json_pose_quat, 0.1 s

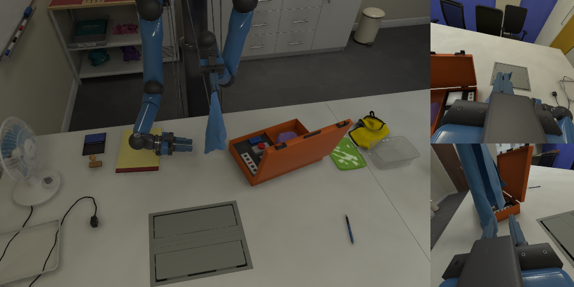R 554 -119 206, 10 98 -19, 99 -11 0, 30. L 527 3 477, 91 1 -41, 1 -100 0, 2. Base. Camera 1444 -150 1182, -67 11 -74, 17 99 0
{"right": {"position": [0.554, -0.119, 0.206], "rotation": [0.427, -0.572, -0.515, -0.474], "gripper": 0.030}, "left": {"position": [0.527, 0.003, 0.477], "rotation": [0.003, -0.839, -0.002, -0.544], "gripper": 0.002}, "base": [0.000, 0.000, 0.000]}

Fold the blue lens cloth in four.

{"right": {"position": [0.553, -0.093, 0.204], "rotation": [0.416, -0.583, -0.489, -0.497]}, "left": {"rotation": [0.002, -0.839, -0.002, -0.544], "gripper": 0.000}}
